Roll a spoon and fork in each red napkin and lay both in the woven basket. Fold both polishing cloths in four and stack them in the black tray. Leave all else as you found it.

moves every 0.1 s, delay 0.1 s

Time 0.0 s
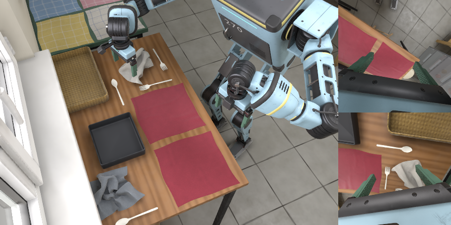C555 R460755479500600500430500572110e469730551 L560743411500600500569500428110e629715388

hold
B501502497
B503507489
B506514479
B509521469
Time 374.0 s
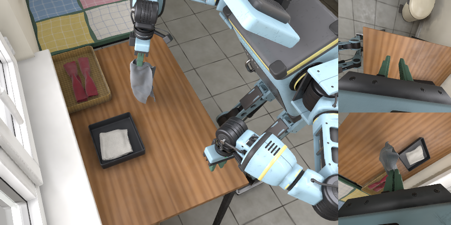C555 R479718451483598491503491400002e495685531 L544754366490599496408490462024e612702321

R508507518505486496500
R507509516504486494500
R507513515504487493500
R506515513504488493500
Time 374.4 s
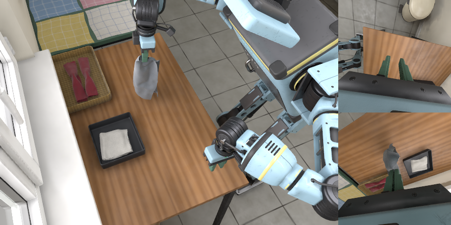C555 R482721459490599495523497403002e496687537 L545754366490599496408490462024e612702321

R504514511504490494500
R503511508503492496500
R502506504501496498500
hold
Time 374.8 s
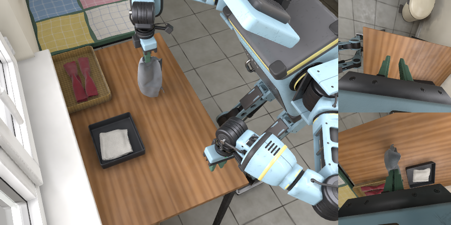C555 R484727464499600500538500407002e496690539 L545754366490599496408490462024e612702321

hold
hold
hold
R499500500500499500500
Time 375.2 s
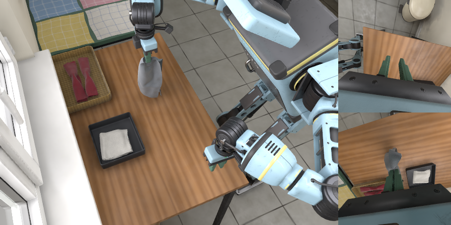C555 R485728464500600500538500408002e496691539 L545754366490599496408490462024e612702321

hold
R500500500
hold
hold
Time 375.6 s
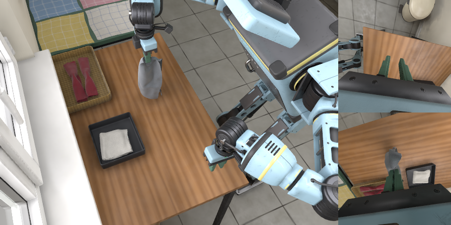C555 R484728464500600500539500408002e496691539 L545754366490599496408490462024e612702321

hold
hold
hold
hold
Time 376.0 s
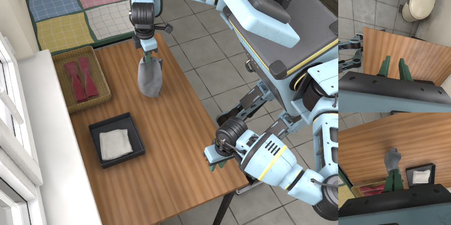C555 R484728464500600500539500408002e496691539 L545754366490599496408490462024e612702321

hold
hold
hold
hold
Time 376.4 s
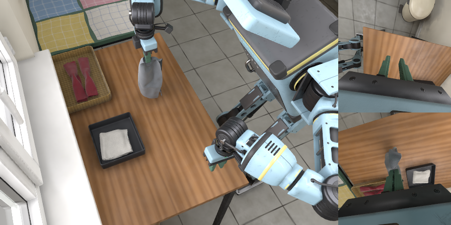C555 R484728464500600500539500408002e496691539 L545754366490599496408490462024e612702321

hold
hold
hold
hold
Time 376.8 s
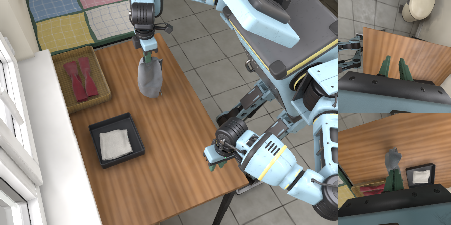C555 R484728464500600500539500408002e496691539 L545754366490599496408490462024e612702321

hold
R502504495497500498500
R504507489493500497500
R507511484489500496500
R508514481487500495500
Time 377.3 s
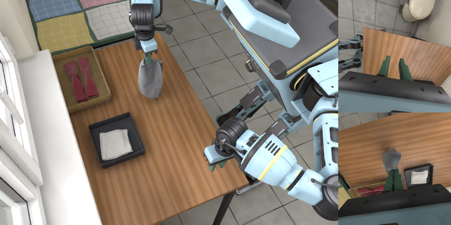C555 R485729462502600495539494408002e496692540 L545754366490599496408490462024e612702321

R509515479488500495500
R509515478491500496500e499511499
R510515477493500497500
R510515477494500497500
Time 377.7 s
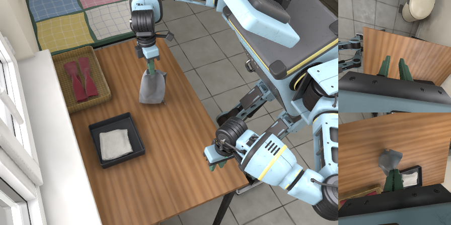C555 R489735453509597479538477410002e495698540 L544754366490599496408490462024e612702321

R509515478494500498500
R508515478494500498500
R509515479494500498500
R509515478494500498500
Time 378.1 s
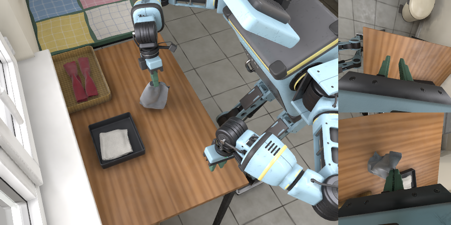C555 R493742443513595471537468413002e494703536 L545754366490599496408490462024e612702321

R509516479496500498500
R508516479497500499500e498506486
R508517479498501499500
R508517480
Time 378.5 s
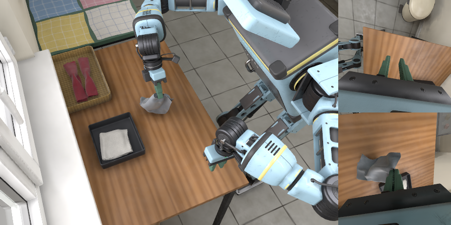C555 R497749434515592465536462415002e494708531 L544754366490599496408490462024e612702321

R508518481499500500500
R508518480498500500500
R509518480498500499500
R508518480498500499500
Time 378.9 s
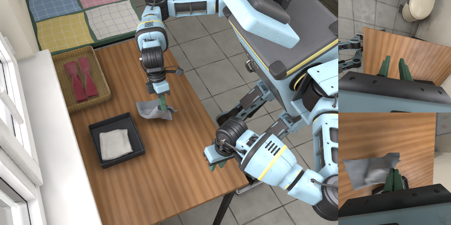C555 R501757425516592463536460415002e494712524 L545754366490599496408490462024e612702321

R508519481
R508519481499500500500
R508519481499500500500
R508518480
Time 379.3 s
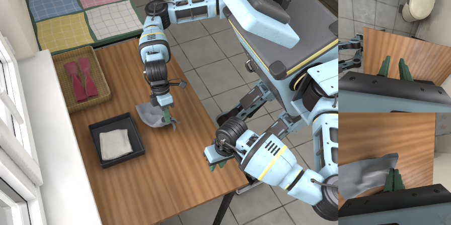C555 R504765417517591462535458416002e494717516 L545754366490599496408490462024e612702321

R508518480
R508519480e504507481
R508520481
R507519482
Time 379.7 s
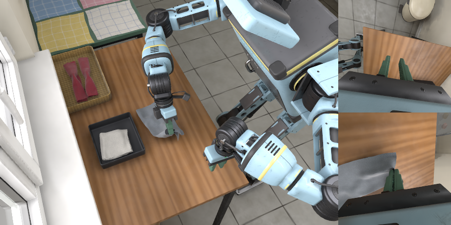C555 R508773408517591461535458417002e496721508 L545754366490599496408490462024e612702321

R506515485
R505511489
R503506494
hold
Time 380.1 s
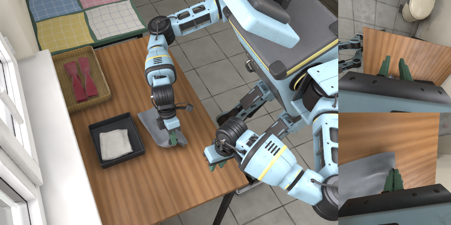C555 R511780402517591461536458417002e498725501 L545754366490599496408490462024e612702321

hold
hold
hold
R498495504499500499500
R496491508497500499500
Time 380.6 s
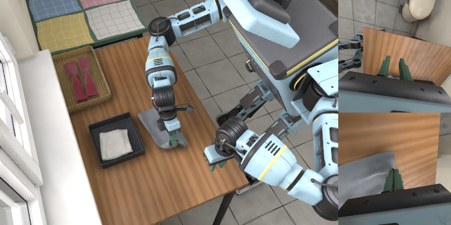C555 R511780402517591461535458417002e498725501 L545754366490599496408490462024e612702321

R493487513496500498500
R492486517495500498500
R490488520494500498500
R489491521494500498500
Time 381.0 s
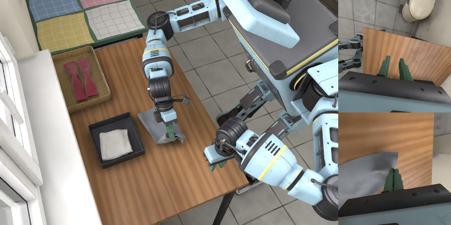C555 R508774408519587455534451420002e497725509 L545754366490599496408490462024e612702321

R489492521495500497500
R489493522495500497500e500499529
R489496523494500498500e501499529
R488498522494500498500
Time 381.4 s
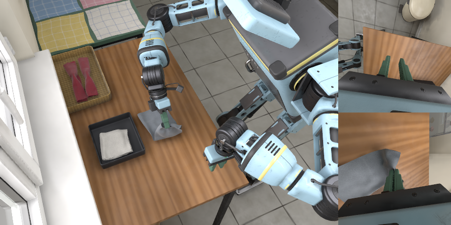C555 R503771417522583448532444424002e496725522 L545754366490599496408490462024e612702321

R489501522494500497500
R489503522494500497500
R489505522494500498500
R489506522494500498500
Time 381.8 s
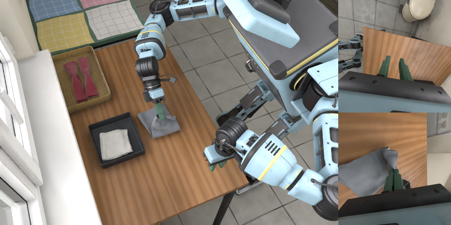C555 R498772426525577441530436429002e498727534 L545754366490599496408490462024e612702321

R489507521495500498500
R489509521495500498500
R490511520496500498500
R491513519496500498500
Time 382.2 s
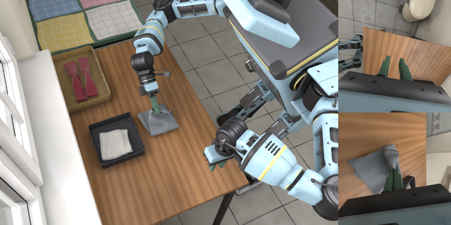C555 R493775436527571435528430434002e502730544 L545754366490599496408490462024e612702321

R492511515497500499500
R495509511498500499500
R497505506
R499502502499500500500
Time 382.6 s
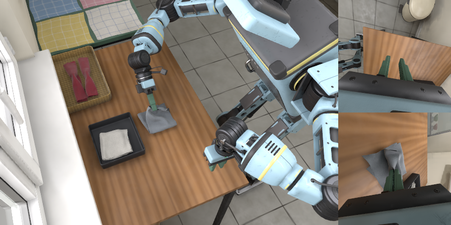C555 R490780441528568433526427437002e505733550 L545754366490599496408490462024e612702321

hold
hold
R497500501
R493501502499499500500e499497500
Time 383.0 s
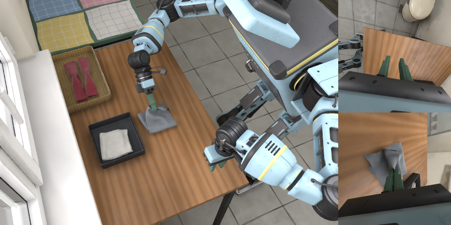C555 R490780442528568432527427437002e505733550 L545754366490599496408490462024e612702321

R490502503498498501500
R488504503
R489507503498499501500
R490508502498499501500
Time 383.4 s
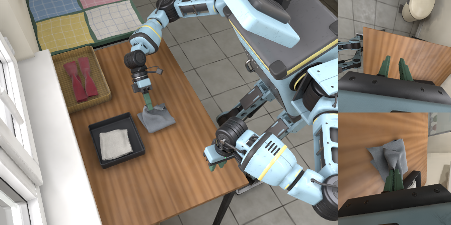C555 R486781443529567432528426439002e505733550 L545754366490599496408490462024e612702321

R492508502498499501500
R495506501
R498504501
hold
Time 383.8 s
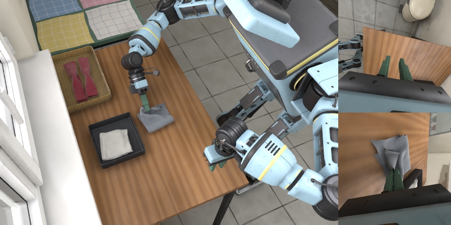C555 R483784443529566430530425441002e506735549 L545754366490599496408490462024e612702321

hold
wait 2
R500500500500500500515
R500500500500500500511
hold
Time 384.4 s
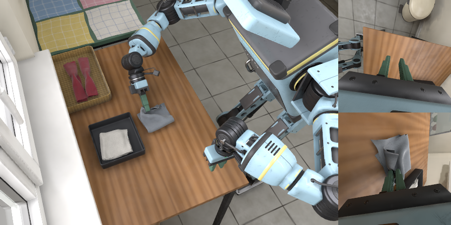C555 R483784444529566430530425441015e506735549 L545754366490599496408490462024e612702321

hold
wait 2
R497499503
R495499506
R493497509
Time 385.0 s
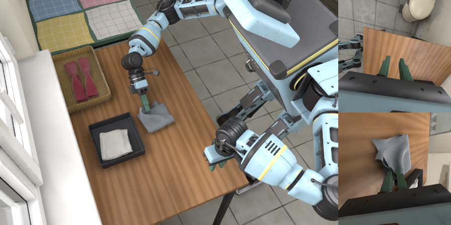C555 R482784444529566430530425441013e506735549 L545754366490599496408490462024e612702321

R493496511
R493493512501499501500
R494490511503499501500
R495488510504500501500
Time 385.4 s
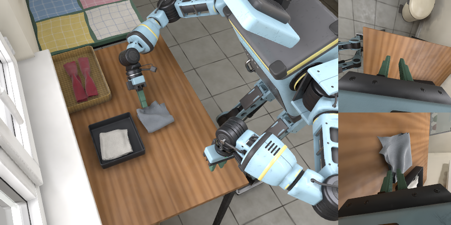C555 R479783448529566431530425441013e506734551 L545754366490599496408490462024e612702321

R496488509504501501500
R497488507504501502500
R497487506505500502500
R498486506505500501500e496486502
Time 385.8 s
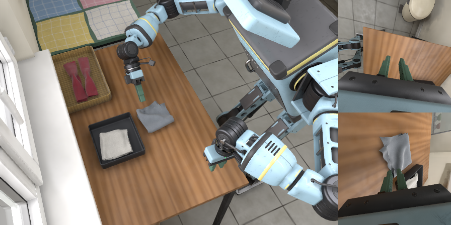C555 R477777452527571435532429437013e505730553 L545754366490599496408490462024e612702321

R498486506505500501500
R499488504504500501500
R499491502503500501500
R499495501
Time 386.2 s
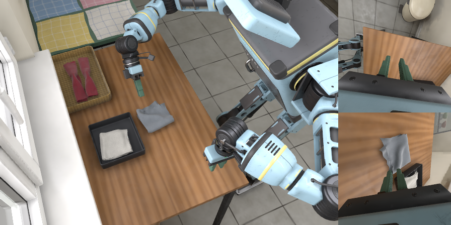C555 R476771455526576440533435432013e504725554 L545754366490599496408490462024e612701321

hold
hold
R501497502502503499503 L495501508500504500500
R501495505505507498509 L488502516500509499500
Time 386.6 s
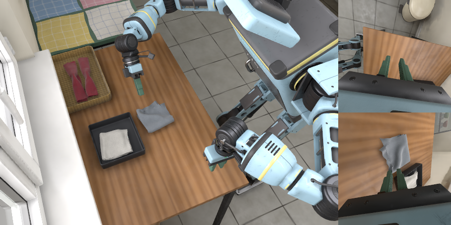C555 R476770455525576441533436431013e504724554 L545754366490599496408490462024e612701321

R501492509508510496500 L482503523499514498500
R501490511509512495505 L478503528499517498503
R501489511510513495500 L476504531499520498500
R502490511510513495506 L476505530499520499500e461499516
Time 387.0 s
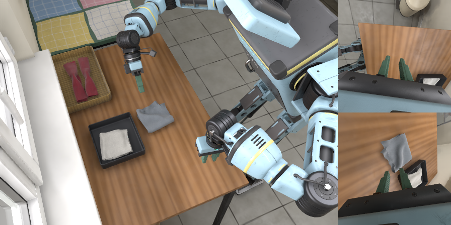C555 R477767458521581445520442421027e504721556 L538755375492600497402492480028e599702324

R502490511510513495500 L477505528499519499500
R503490511511513495505e498486502 L478505527500519499500
R502491511511513495500 L479505527500519498500
R502493510510513495506 L480506525499519498503
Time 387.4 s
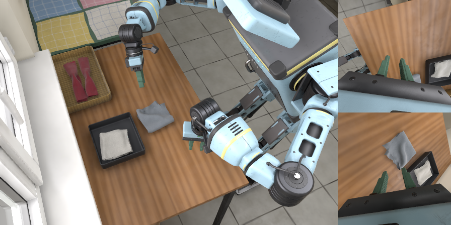C555 R477763463517588455499454411038e503716558 L527757388494600498401494509027e583703331

R502494510509514495500 L481506524500517499500
R502494510508515496505 L482506523500515500500
R503495510507517497500 L482507523501513500500
R503495511506518497506 L481508524501512500500
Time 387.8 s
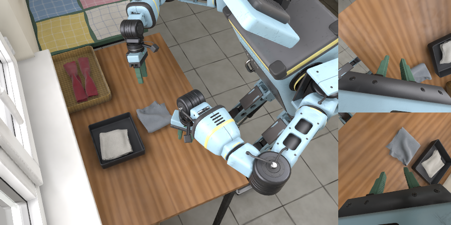C555 R478760467514592464477467408049e503712559 L519760398496600498406496534030e572704340

R502495511506518496500 L481508523501512501500e480502520
R502495510507518496505 L481508523501512501503e481502521
R503496509507517497500 L482508522501511500500e483503520
R503496509506518497506 L483509522501512500500
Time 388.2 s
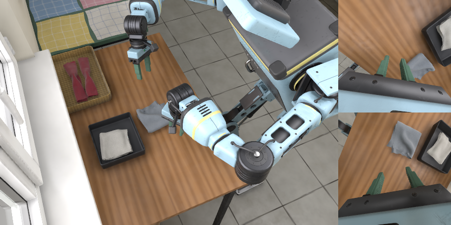C555 R479757472510595469452477415060e504710561 L511763408496600500414496550030e563706348

R503497510506518496500 L484510521501512500500
R502495510506518497505 L484509520501512501500
R503496510507518497500e501493503 L486510518500512501500
R503497509507518497505e500492501 L488510516500512500500
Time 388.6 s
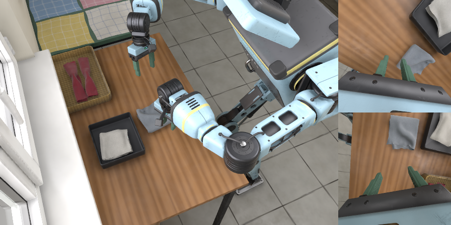C555 R480756476506597476430487430071e505708562 L504767417496600502424496565033e557708357

R504498509506518497500 L489509514501512500500
R504498508506518497506 L491509511501511500503
R504498509506518497500 L494508508501510500500
R504498508506518497506 L496507506501509501500
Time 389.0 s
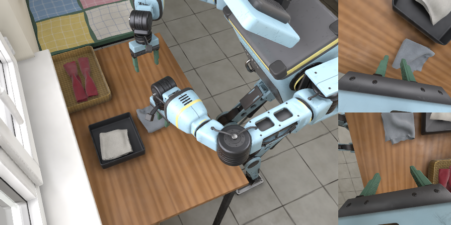C555 R482754480505599483413496451082e505706563 L499772423497600503437496577036e553711364

R504498508505519498500 L496507505501506501500
R504498507504519499505 L497507504500504500500
R504498507504519500500 L498507504500503500500
R505499508504519500506 L498507503501503501500
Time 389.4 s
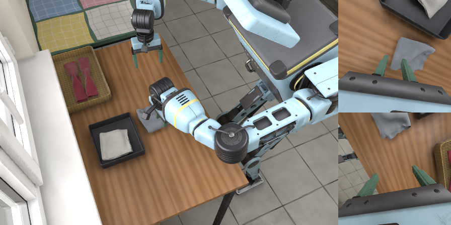C555 R483754484504599489403501477093e506705564 L498775426497600505445495583036e552712366

R505499508504518500500 L498507502
R505499507504519500506e501495502 L498507502500502500500
R505499506505519500500 L499506503500503500500
R505499506504518500503 L500506502501503500500
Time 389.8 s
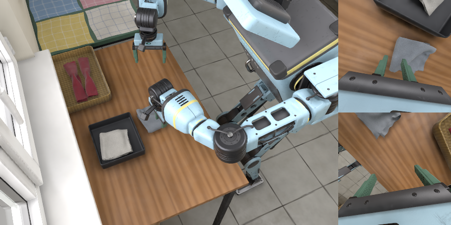C555 R485753487501600495400501506105e506704565 L497778427497600505448494585036e551714368

R504499505503515500500 L500505500
R503500504502511500500 L500504500500501500500
R502500502502506500500
hold
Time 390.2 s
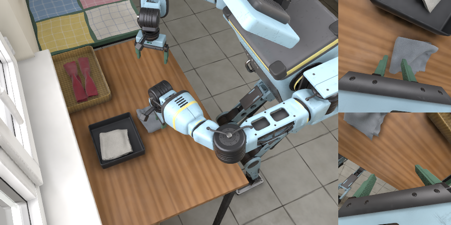C555 R487753489500600499404500528108e506703565 L497780427497600506451493587036e551716368

hold
hold
L499505501
L498511501e500502503
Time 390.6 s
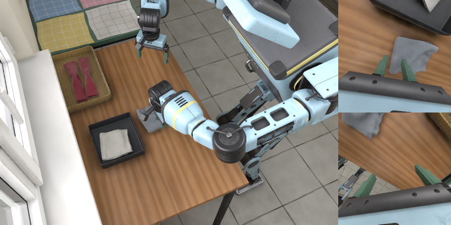C555 R487753489500600500404500530108e506703565 L497780427497600506451493587036e551716368

L499515502
L499516502
L499516501
L499512500
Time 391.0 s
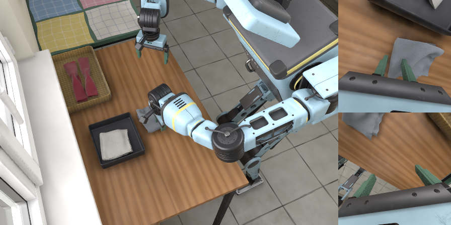C555 R487753489500600500404500529108e506703565 L496786428497600506451494587036e551718370

L500508500
L500505500
L500503500
hold
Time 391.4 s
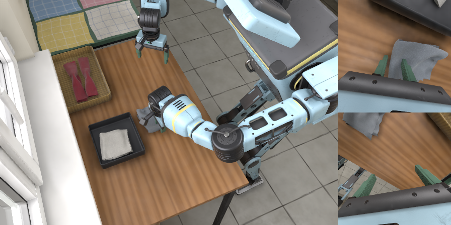C555 R487753489500600500404500529108e506703565 L496789428497600506451494587037e551720371

hold
L500503501501500500494
L499503502501500501489
L498503503
L498503504501501500494
